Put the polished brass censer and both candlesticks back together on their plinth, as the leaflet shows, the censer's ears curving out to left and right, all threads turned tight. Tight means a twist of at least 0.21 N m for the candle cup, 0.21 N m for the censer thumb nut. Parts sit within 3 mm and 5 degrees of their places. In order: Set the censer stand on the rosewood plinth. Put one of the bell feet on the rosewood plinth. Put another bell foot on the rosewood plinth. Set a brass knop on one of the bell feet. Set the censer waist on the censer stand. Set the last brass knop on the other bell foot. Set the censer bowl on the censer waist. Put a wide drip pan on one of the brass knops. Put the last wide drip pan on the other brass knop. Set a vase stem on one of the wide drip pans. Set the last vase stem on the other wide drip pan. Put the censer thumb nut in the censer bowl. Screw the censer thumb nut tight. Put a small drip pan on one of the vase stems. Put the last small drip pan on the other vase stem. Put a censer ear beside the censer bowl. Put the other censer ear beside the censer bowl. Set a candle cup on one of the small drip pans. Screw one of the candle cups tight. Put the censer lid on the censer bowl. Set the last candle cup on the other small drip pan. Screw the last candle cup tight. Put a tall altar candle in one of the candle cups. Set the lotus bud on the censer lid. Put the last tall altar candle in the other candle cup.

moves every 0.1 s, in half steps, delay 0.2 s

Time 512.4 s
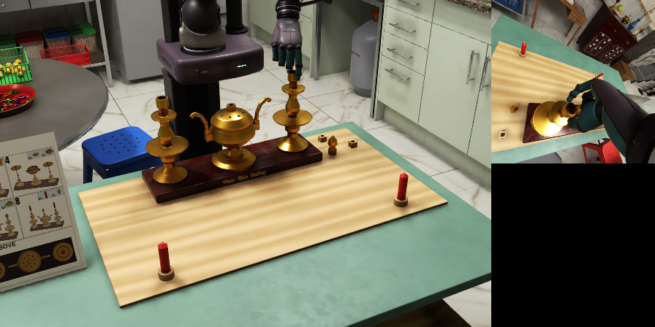C530 R528638605500600500494500400015t502526625i529566626m506545569r490542562l479540556e462531658

Rt513514498i492485495
Rt514509499i493489496
Ri493490496
Rt514509498i492490495
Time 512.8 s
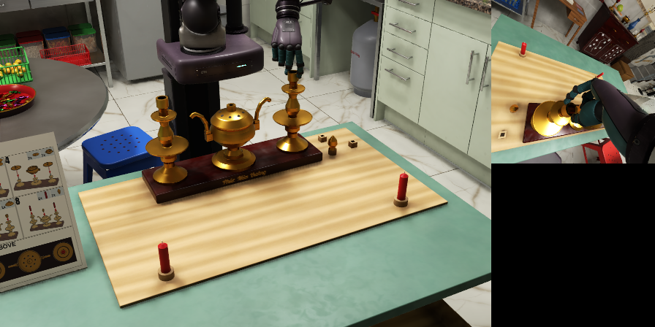C530 R528638605500600500494500400003t500534624i531557625m506545569r490542562l479540556e462531658

Rt515510497i492490495
Rt516510497i492490495
Rt517511496i492489495
Rt518513496i493488495
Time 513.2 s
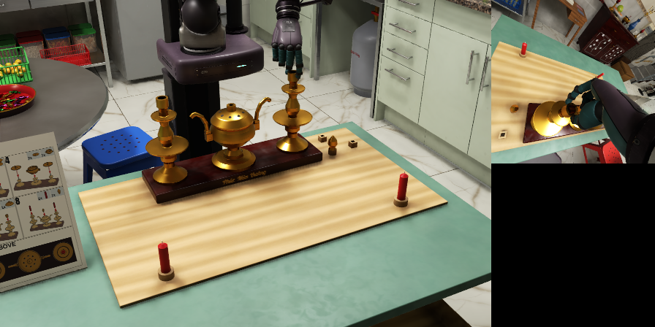C530 R528638605500600500494500400007t501531623i525561625m506545569r490542562l479540556e462531658

Ri494487495
hold
Rt511512498i499489497
Rt509502499i500499499
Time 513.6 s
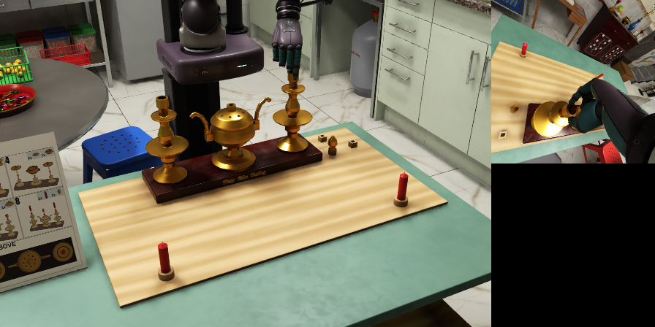C530 R528638605500600500494500400012t508527624i516563625m506545569r490542562l479540556e462531658

Rt508495500i499506500
hold
Rt504497500i499504500
Ri501502500
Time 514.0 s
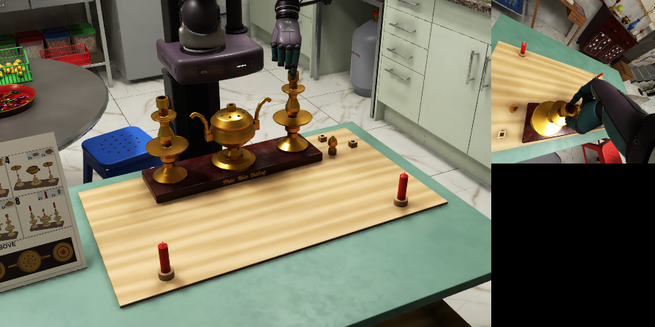C530 R528638605500600500494500400018t515523624i515568625m506545569r490542562l479540556e462531658

Rt498499500
Rt500501500i499500500
R498500502t500501500i499500500m500500502r500500501
Rt500501501i499501501r500500502l500499503
Rm500500502
R498494502500498500500m500500502r499500502l500499503
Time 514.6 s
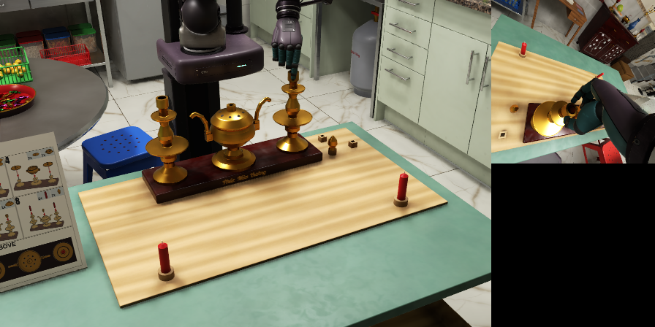C530 R528638605500600500494500400020t515523624i515570625m506545570r490542563l479540557e462531658

R498480502500492500500m500500502r500499501
R498472500500484500500m500500502r500499501
R498476500500472500500m500500502r500499501
R498488502500462500500
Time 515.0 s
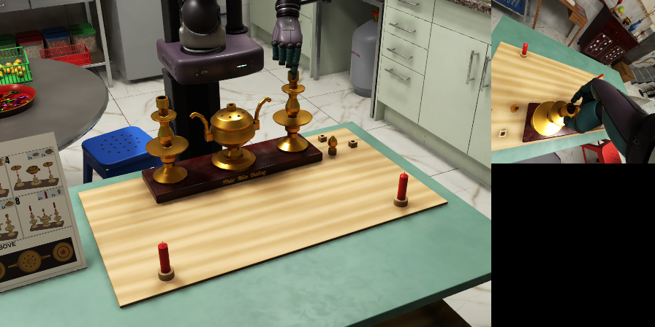C530 R528636605500600500497500400020t515523625i515571626m506544572r490541565l479539560e462530660

R496494501500456500500
R498496502500454498500m500499501
R498494500500454498500
R498494500500454500500
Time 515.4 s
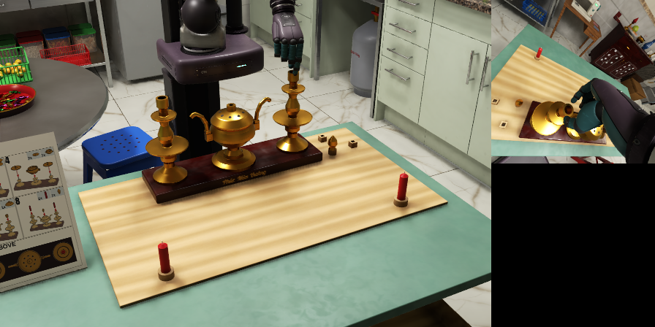C530 R528634606500600500523500403020t515523625i515571626m506544574r490541566l479539560e464529677

R498494498500454500500
R498496498500452500500
R496496499500452500500
R496496499500454500500
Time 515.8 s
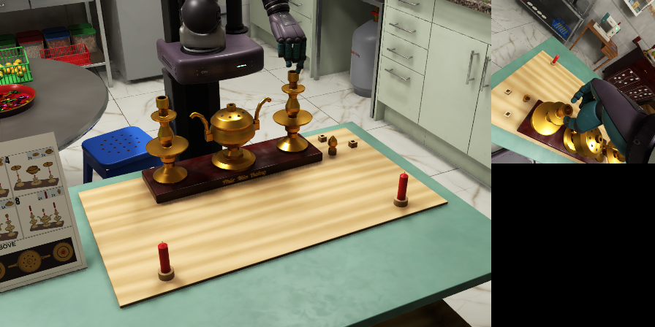C530 R528633606500600501550501413019t515523625i515571626m507543574r490541566l479539560e464529681

R498496500500454500500
R498496500500454498500
R498496500500452498500
R500494500498452498500
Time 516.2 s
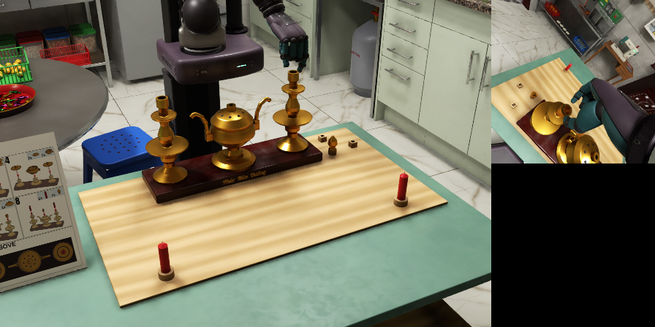C530 R528633606499600501572501431019t515523625i515571626m507543574r490541566l479539560e463529679

R500494500498452500500
R500494500500452500500
R500494500500454500500
R498496502500460498500
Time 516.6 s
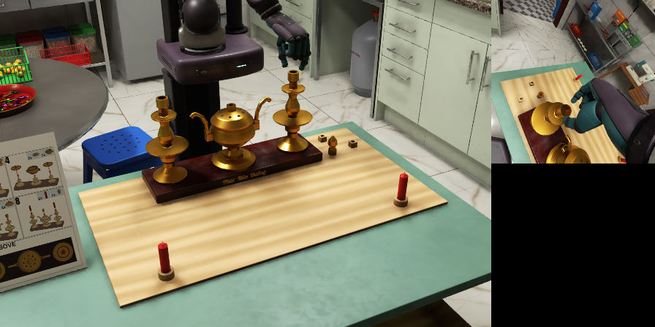C530 R528632605500600500589500454019t515523625i515571626m507543574r490541566l479539560e463529676

hold
hold
R498500500500498500500
R498500500
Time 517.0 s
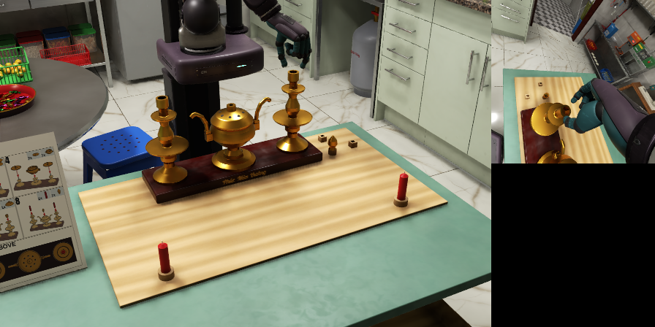C530 R528631606500600500596500471019t515523625i515571626m507543574r490541566l479539560e464529672

hold
Rt500499500i500501500
Rt500494501i501508501m499501505
Rt500482502i502516502m498506527
Rt500472499i505525500m497531546
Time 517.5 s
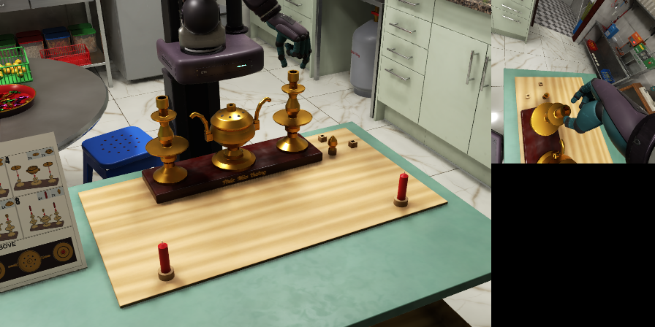C530 R528631605500600500596500471021t515522625i515573626m506543575r490541566l479539560e464529672

Rt501475498i506524498m498553543
Rt500480497i506516498m500550525
Ri505509498m504536506
Ri503505499m503517500
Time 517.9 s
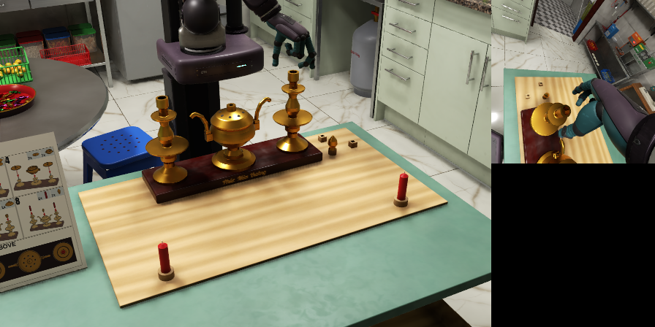C530 R528631605500600500596500471087t515493624i521601626m503589625r490541566l479539560e464529672

Rm502509500
hold
hold
hold
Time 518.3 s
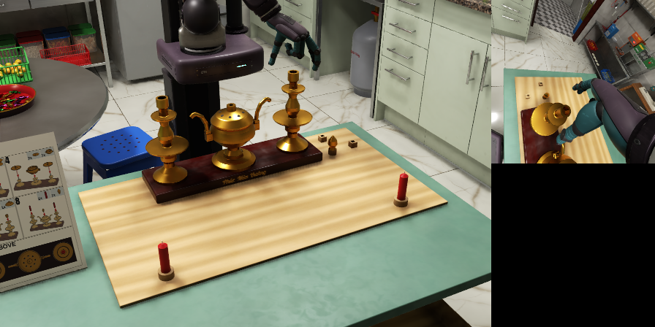C530 R528631605500600500596500471096t515488623i524606624m507606626r490541566l479539560e464529672

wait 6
Rt500515501i500487501m500489499
Rt500516501i500485501m500488499
Rt500515501i500487501m500489500
Rt500512500i500489500m500487501
Rt500514500i500488500m500487500
R498502502t500513500m500488500
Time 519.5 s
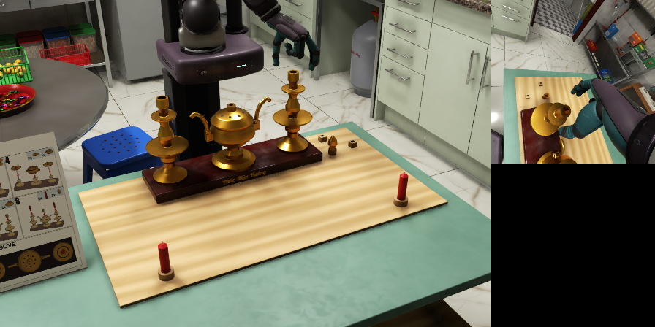C530 R528631605500600500596500471074t515504624i524591626m507594625r490541566l479539560e464529672

R498514502t500510500i500489500m500488500
R497528504t500501500i500499500m500498500
R497536504t500507499i499495499m500496499r500500499l500500498
R497534504t500499500i500498500m500498500r500500501l501500500
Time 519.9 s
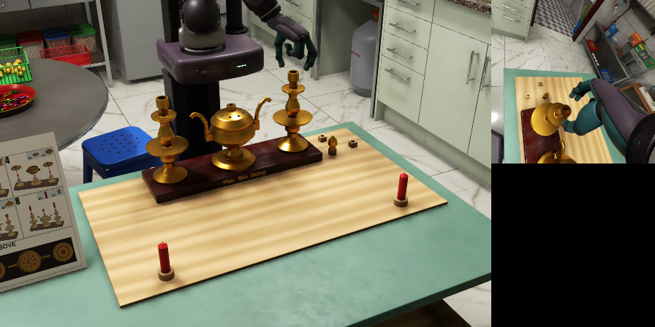C530 R528633605500600500596500471045t515518624i524577626m507579626r490541566l479539560e464529671

R498522502t500507499i500493499m500494499r500500499l500500499
Rt500499500i500498500m500496500r500500501l500500501
Rt500506500i500498500r500500499l500500499
Rt500498501i500501501r500500501l500500501
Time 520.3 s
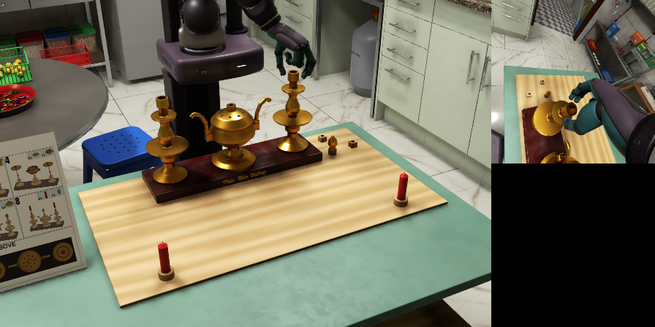C530 R528638606500600500596500471038t515521624i524573625m507575625r490541565l479539559e465530667

hold
Rt500504500i500495500m500496500
Ri500494500
Ri500494500m500496501
Rt500505500i500494500m500496501
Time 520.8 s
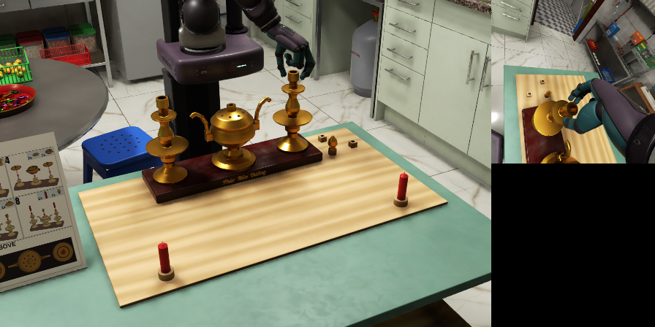C530 R528638606500600500596500471031t515524625i524569626m507571625r490541566l478539560e465530667

Rt500499500i500494500m500495500
Rt500499500i500498500m500494500
Rm500494500
Rt500509498i499494498m500497499l501500499
Rt502521494i498488496m499492496r500500497l501500497
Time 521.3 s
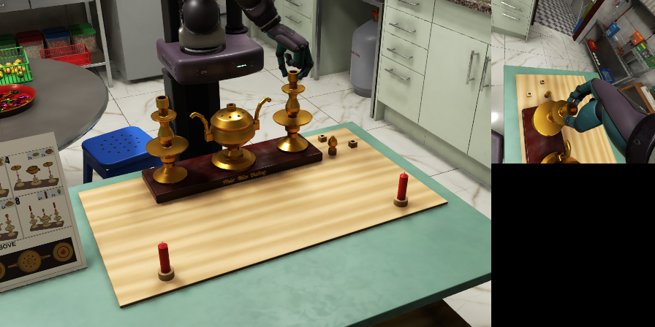C530 R528638606500600500596500471026t515524625i524566626m507565626r490541566l478539560e465530667

Rt503532489i498483494m499487493
R498498500500504500500t502526492i498486496m499488495r500500497
R498498500500518500500t502524492r500500497l501500497
R498498500500532500500t502524492
R498498500500542500500t503527490i497486495m500488494r500500497
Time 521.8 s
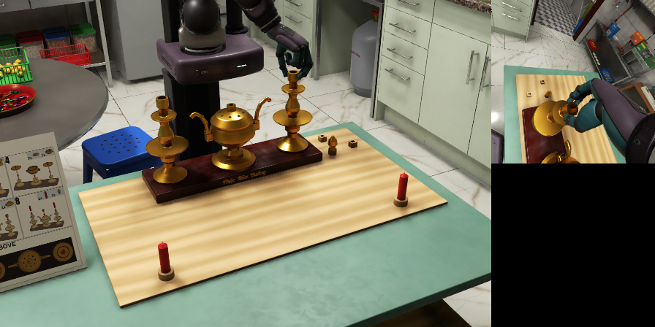C530 R528638606500600500595500469022t515527624i524563625m506565625r490540563l479539557e465529668

R498498498500546500500t504530488i497484494m500486493r500500497l500500498
R496500499500548500500t506533487i497483494m499484493l500500498
R496498497498546500500t508533486m499482492r500501497l500500498
R496498497498542500500t510533486l500501498
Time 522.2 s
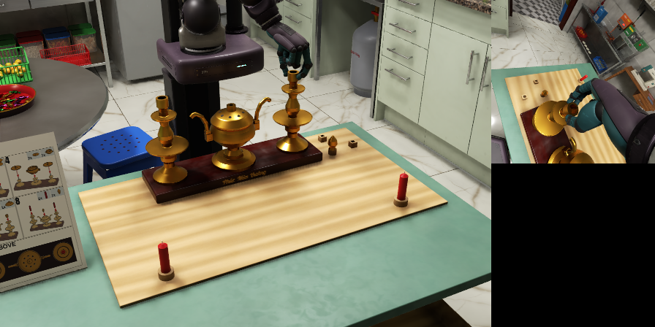C530 R528638606500600501585501447021t511528624i524563625m507566625r490540560l479539554e464529672

R498498498500538500500i497483493
R498498498500534500500t513533486r499501499
R496498497500528500500
R496498497500520500500t516533486r500501499l500501499
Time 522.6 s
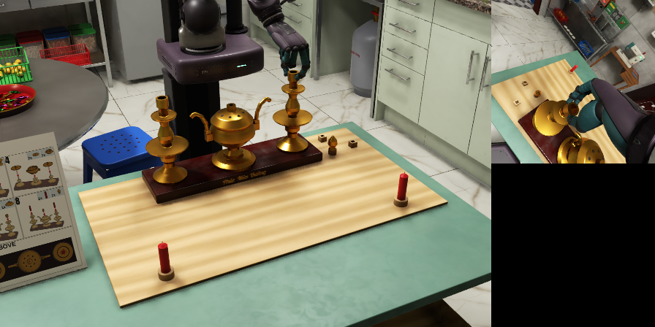C530 R528638606500600501569501428019t508529623i525561625m507566625r490541557l479540552e463529674

R496498497500516500500
R496498497500514500500
R496498497500514500500t517534486i495485494m498482492r500501499l500501500
R496498497500514500500
